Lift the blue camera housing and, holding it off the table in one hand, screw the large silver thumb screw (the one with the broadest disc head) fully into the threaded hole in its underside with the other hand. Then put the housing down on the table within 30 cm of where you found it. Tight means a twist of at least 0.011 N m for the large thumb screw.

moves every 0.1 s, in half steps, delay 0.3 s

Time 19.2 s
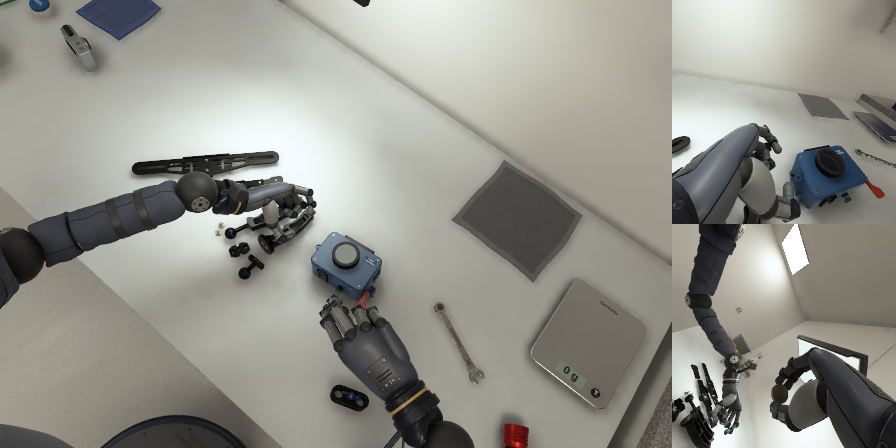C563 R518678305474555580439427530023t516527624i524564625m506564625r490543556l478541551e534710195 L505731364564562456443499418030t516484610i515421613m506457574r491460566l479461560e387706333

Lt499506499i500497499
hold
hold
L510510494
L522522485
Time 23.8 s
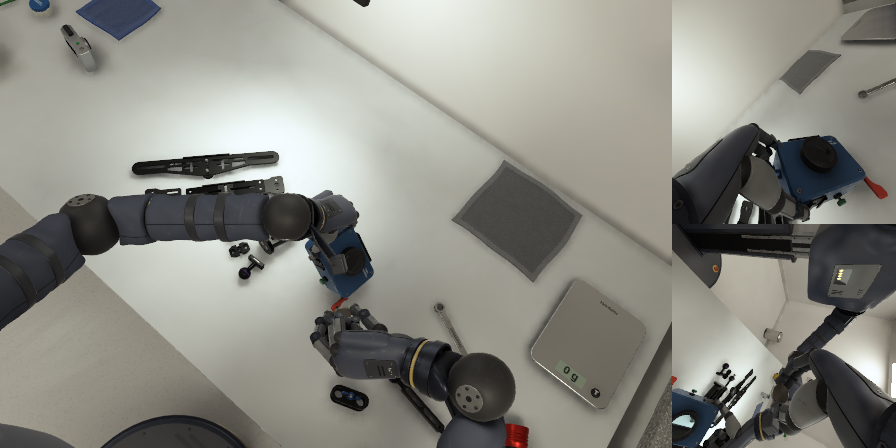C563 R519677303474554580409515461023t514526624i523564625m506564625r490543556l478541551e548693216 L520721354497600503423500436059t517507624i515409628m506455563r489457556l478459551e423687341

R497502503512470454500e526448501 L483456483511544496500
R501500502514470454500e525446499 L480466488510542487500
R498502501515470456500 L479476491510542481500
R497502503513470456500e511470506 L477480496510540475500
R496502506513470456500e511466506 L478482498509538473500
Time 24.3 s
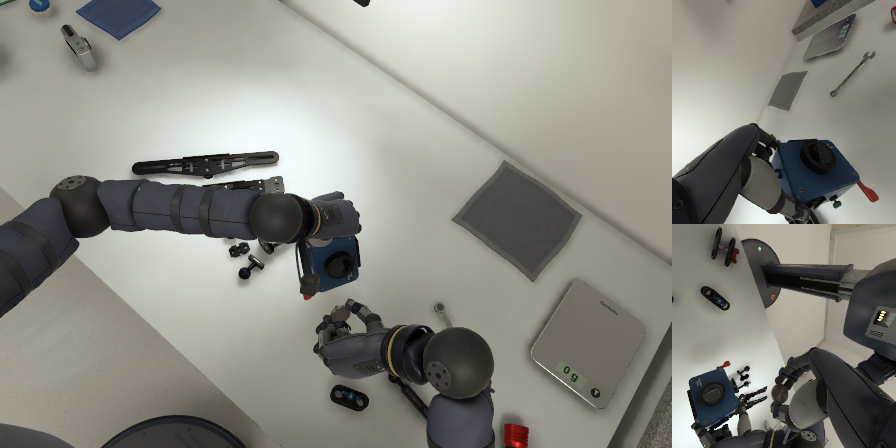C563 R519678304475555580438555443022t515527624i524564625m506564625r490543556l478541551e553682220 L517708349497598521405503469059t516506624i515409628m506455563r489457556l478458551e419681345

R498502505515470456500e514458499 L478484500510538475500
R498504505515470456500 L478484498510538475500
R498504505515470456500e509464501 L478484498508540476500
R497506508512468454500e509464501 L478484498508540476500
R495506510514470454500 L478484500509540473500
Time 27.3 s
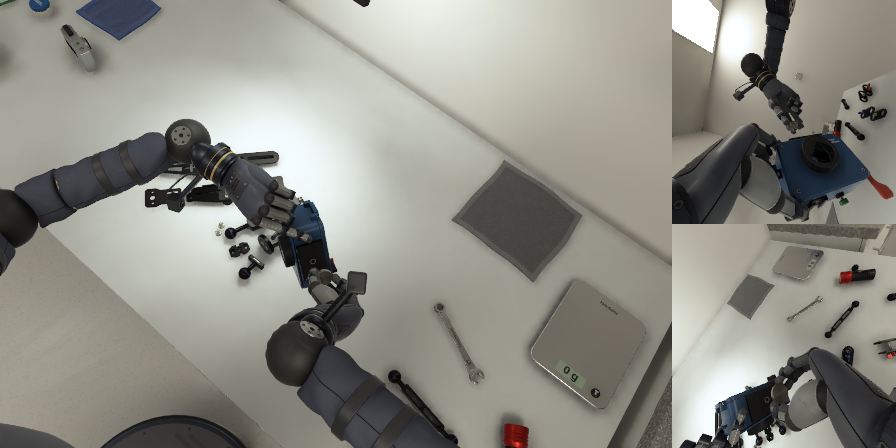C563 R513690321474555580578561484022t515527624i524564625m506564625r490543556l478541551e557635230 L502694347584554490475554580059t516506624i515409628m506455563r489457556l478458551e387693344

R491516516
R489518517 Lt502455499i501522500
R491516514499500498500
R494512513
R497508510
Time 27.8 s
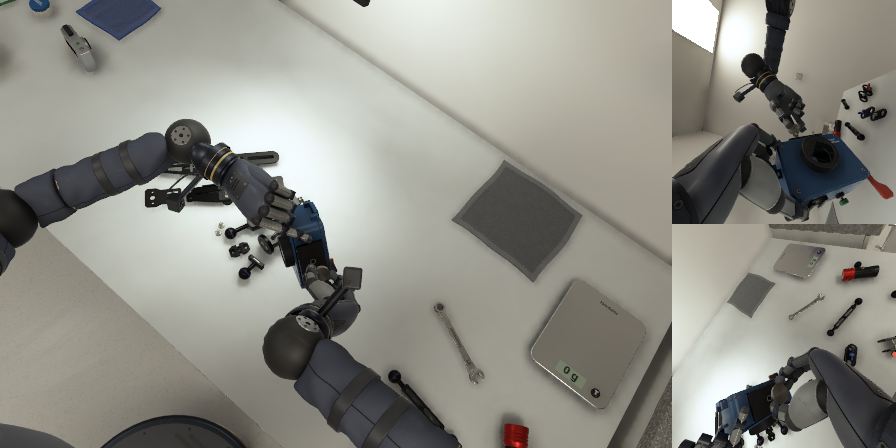C563 R512692324474555580578561484022t515527624i524564625m506564625r490543556l478541551e556636233 L502694347584554490474554580059t516506624i515409628m506455563r489457556l478458551e387693344

R497506508
R496504506
R497504503
R497502503
R497502503
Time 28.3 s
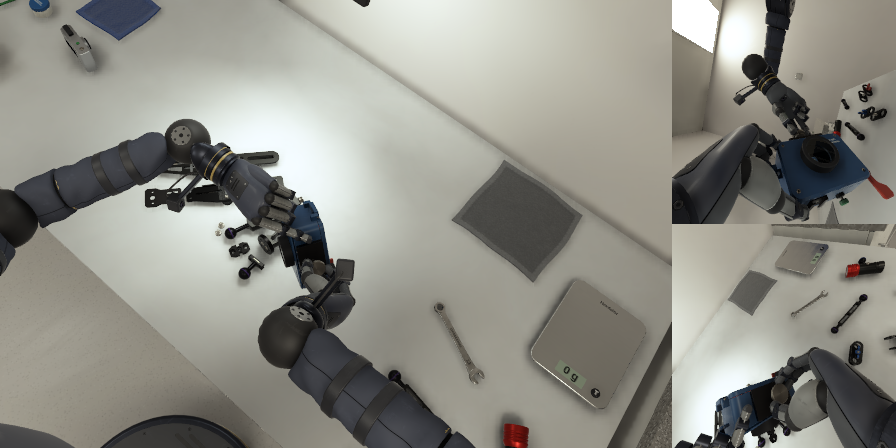C563 R511695327475555580578560483022t515527624i524564625m506564625r490543556l478541551e554638237 L502693347584554490474554580059t516506624i516409628m506455563r489457556l478458551e387693344

R499500503
R500500500498504507500
R500500500489524537500
R499500498479546568500
R499498498473558584500
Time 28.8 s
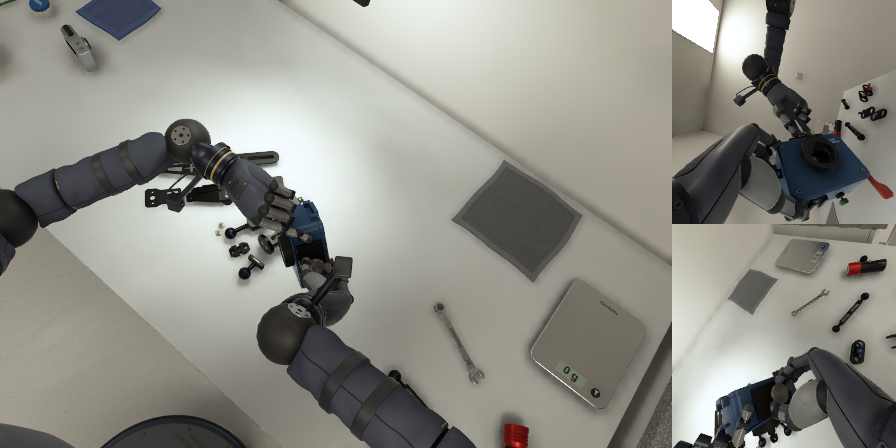C563 R511696328475555580578560483022t515527624i524564625m506564625r490543556l478541551e554638238 L502693348584554490475554580059t516506624i516409628m506455563r489457556l478458551e387693344

R499498498472560588500
R498500501472560588500
R497500499472560588500
R497498499472560588500e508548477
R497498499472558588500 Lt502454499
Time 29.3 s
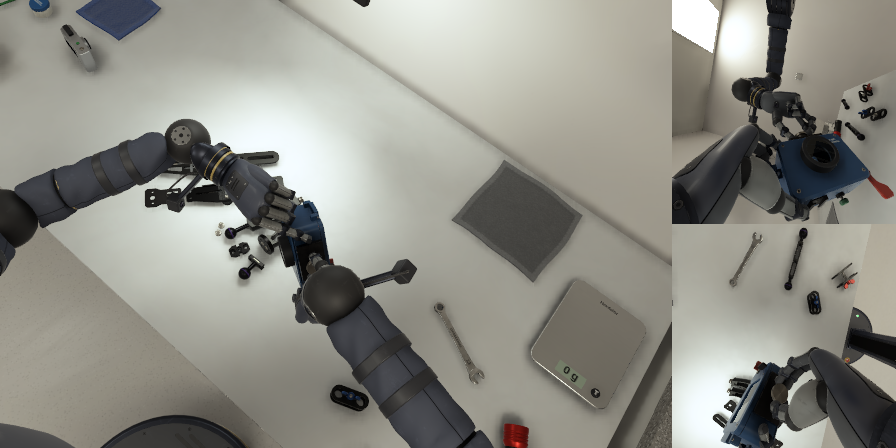C563 R510696328475555580511584446022t516527624i524564625m506564625r490543556l478541551e555644236 L502693347584554490475554580059t516506624i516409628m506455563r489457556l478458551e387693344

R500498500474558587500
R497498499473560586500e504558466
R497498499471560586500
R497498499474558587500e500560455
R498500501474558587500
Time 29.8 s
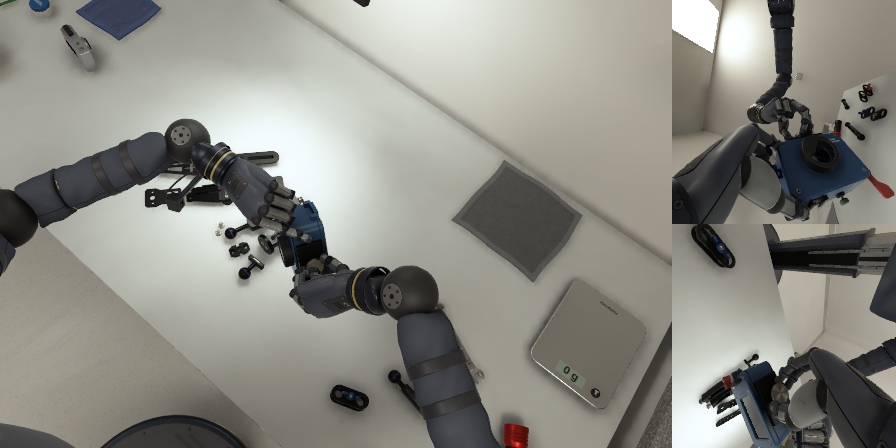C563 R510696328475555580424539449022t516527624i525564625m506564625r490543556l478541551e557658230 L502693348584554490474554580059t516506624i516409628m506455563r489457556l478458551e387693344

R498498501474560587500
R497500499474560587500t499510498e477590440
R497498499473560586500e464600441
R500498500473560586500e460590442
R500498500474560587500e465568449
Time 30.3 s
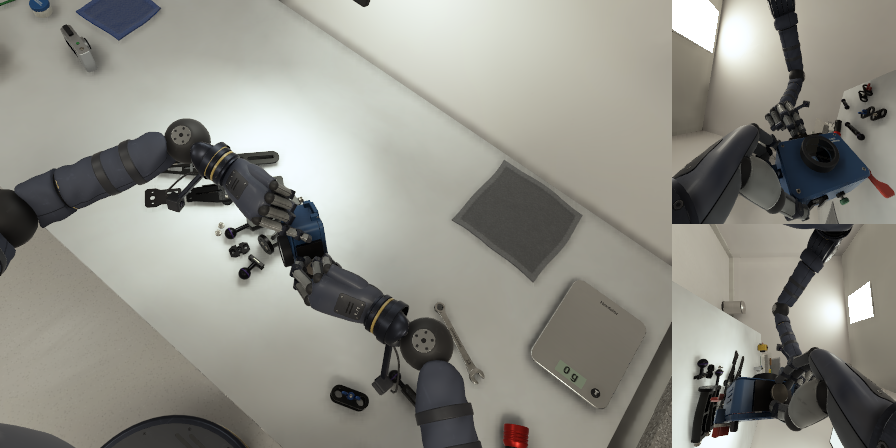C563 R510695329475555579409458501022t516527624i525564625m506564625r490543556l478541551e557674217 L502693348584554490474554580059t517506624i516409628m506455563r489457556l478458551e387693344

R498498501474560587500
R498496501474560587500
R498496501474560587500e511478502
R498498501474558583500
R498500501481544561500
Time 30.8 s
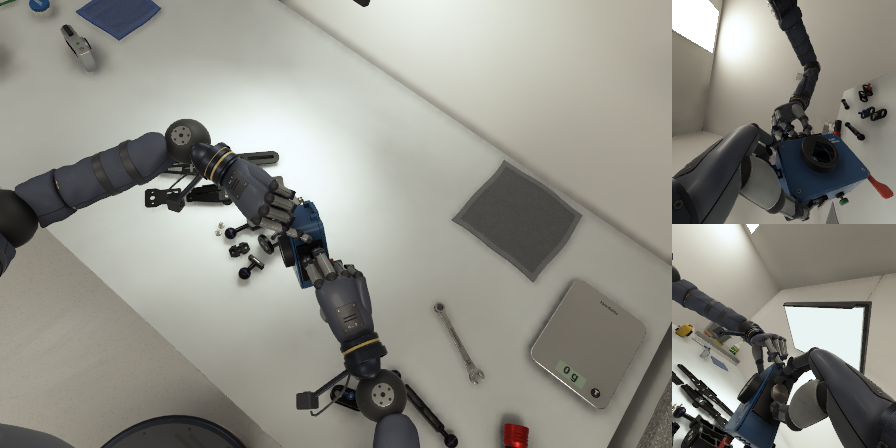C563 R511695329474555579481417552022t515526624i524563625m506564625r490543556l478541551e549693203 L502693347584554490474554580059t516506624i516409628m506455563r489457556l478458551e387693344

R496502501486528540500
R498498501489522528500t502511497m500496499
R500498500490520525500
R496498500491518527500e502496523
R496498500491518527500e525450537
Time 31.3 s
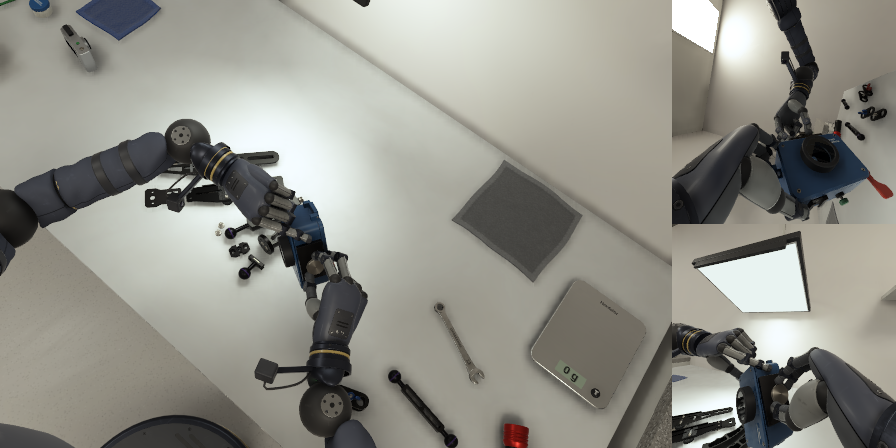C563 R511696329474554580550437559022t514526624i524563625m506564625r490543556l478541551e550691205 L502694348584554490475554580059t516506624i516409628m506455563r489457556l478458551e387693344

R498498501494512517500e530440533
R503498501
hold
hold
Rt502509498i499497499
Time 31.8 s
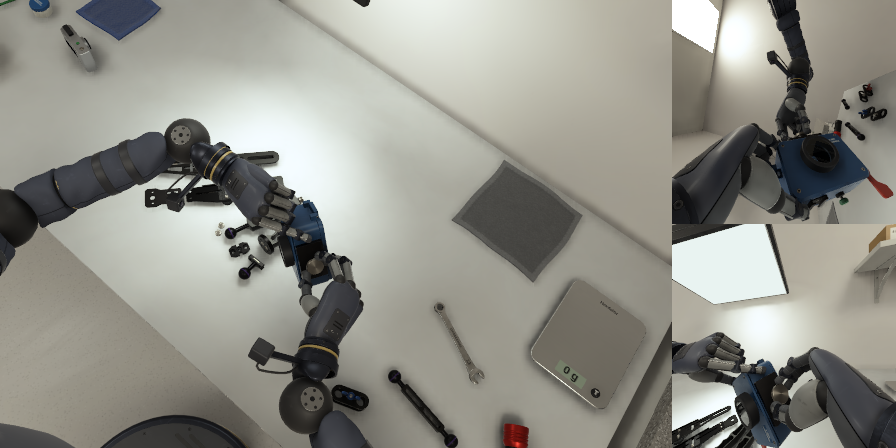C563 R510696329474555580570453555022t514527624i524563625m506564625r490543556l478541551e553685212 L502693348584554490475554580059t516506624i516409628m506455563r489457556l478458551e387693344

Rt501503500i500499500m500499500
Rt500499500i500501500m500501500
Rt500498500i500502500m500502500
Rt500497500i500503500m500504500
Rt500497500i500505500m500505500
Rt500495500i500507500m500507500r500498503l501498502
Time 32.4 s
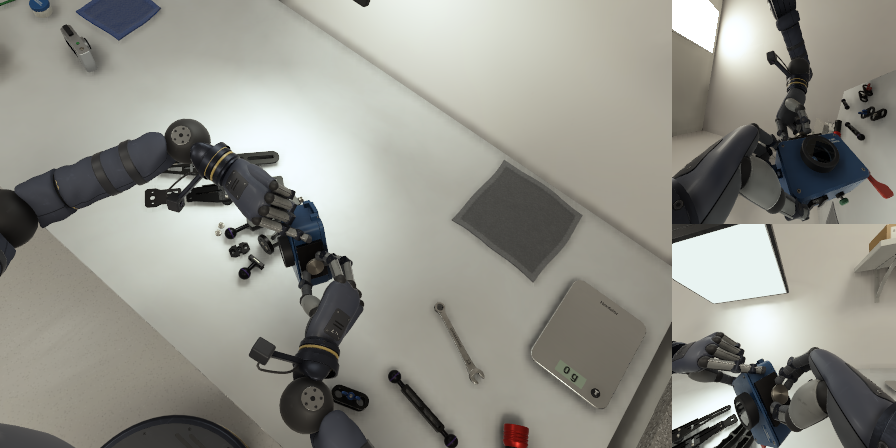C563 R511696329474555579569453555024t514525624i524564625m506565625r490543556l478541551e554684212 L502693348584554490474554580059t516506624i516409628m506455563r489457556l478458551e387693344

Rt501495500r500498507l500498505
Rt501498500r500500505
Rt501500500i499502501r500500503
R499500498501498497500r500500502l500500502
R500498500511478468500t500501500
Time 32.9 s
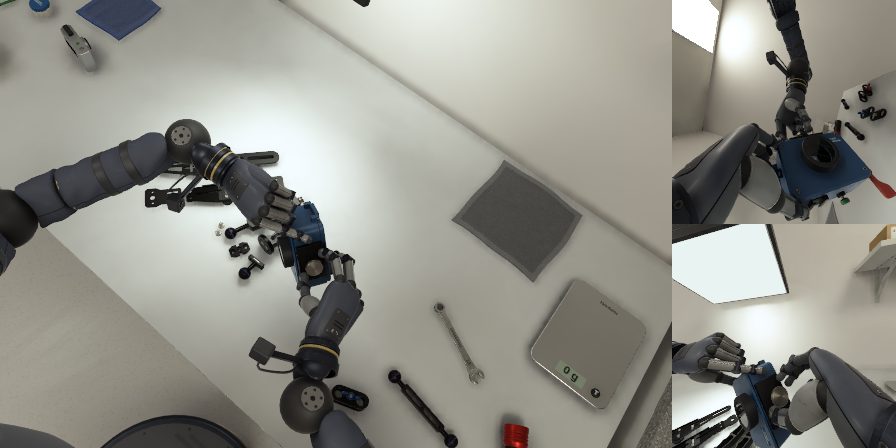C563 R511696329474555580569453555037t514520624i524571625m506572625r490541559l479540553e554684212 L502694347584554490474554580059t517506625i516409628m506455563r489457556l478458551e387693344

R500496500522456436500r500500502l501500502
R499496496525446421500r500500502
R497498497524448424500r500500502l501500502
R497500497523454433500l500500502e476548471
R497502499518462446500r500499501
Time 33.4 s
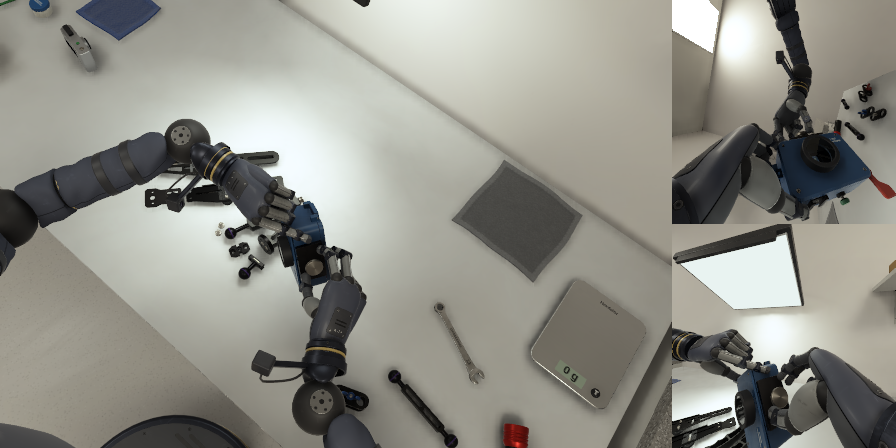C563 R510695329474554580547435560039t515520624i523573626m506573625r490541563l478539557e555682209 L502694348584554490475554580059t517506625i516409628m506455563r489457556l478458551e387693344

R502506499513468452500t500501500r500499501e435604489
R501504497513470456500
R499500496517464450500
R499496498523452431500
R498498501527442416500
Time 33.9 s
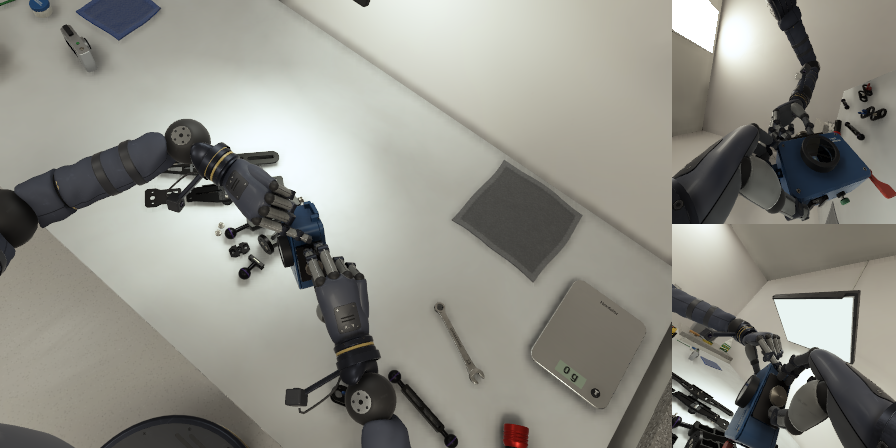C563 R510695329475555579479417551039t515520624i523573626m506573625r490540566l479539559e547695202 L502694347584554490474554580059t517506625i516409628m506455563r489457556l478458551e387693344

R498498501529440414500
R499498498529440414500
R499500496528438412500
R499498496527438410500e529434564
R499500498526440413500
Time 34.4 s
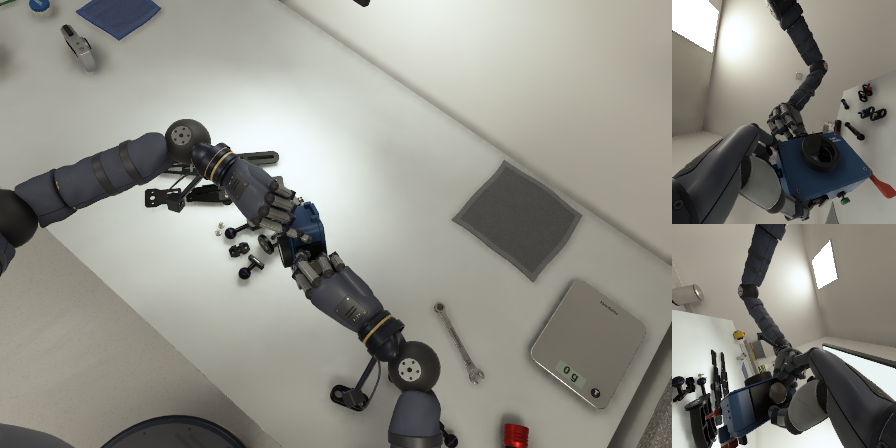C563 R510695329475555580418445512038t515520624i523573626m506573625r490540566l479539559e543701214 L502694347584554490474554580058t517506625i516409628m506455563r489457556l478458551e387693344

R499500498526440413500
R497500499526440413500
R499498498528440412500
R499498498528440412500e513440529
R500498500526440413500e515434522
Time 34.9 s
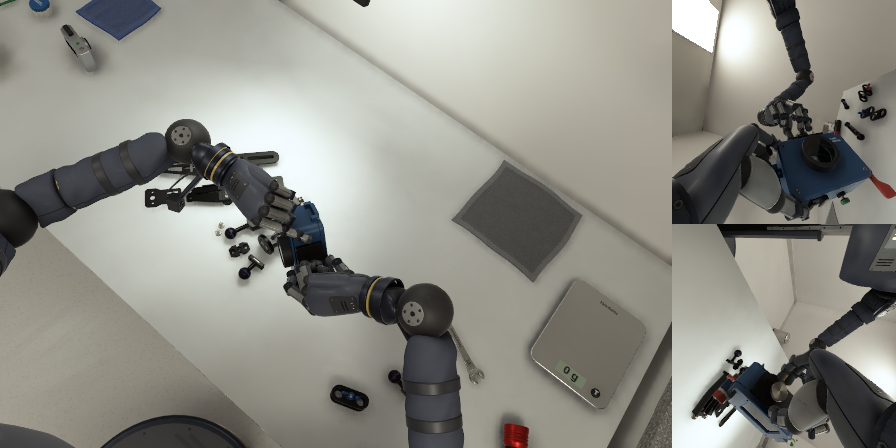C563 R510696329474555580414525455038t515520624i523573626m506573625r490540566l479539559e549685230 L502694347584554490474554580058t517506625i516409628m506455563r489457556l478458551e387693344

R502498499527440414500
R499498498527440414500
R499500498529442414500
R498498501527444416500e514440499
R498498501523450427500e517392500
